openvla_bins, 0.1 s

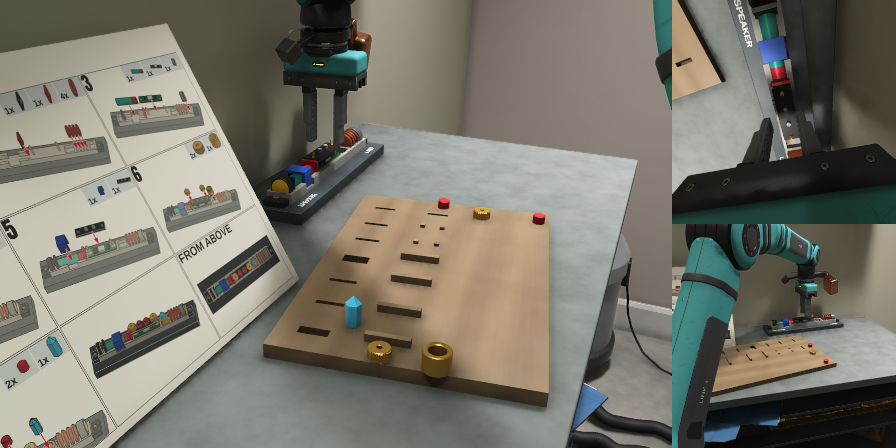R -16 -133 1005, -1 91 40, -93 -15 32, 32. Camera 358, 1 -92 -40

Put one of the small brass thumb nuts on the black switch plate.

142 130 117 129 100 115 73
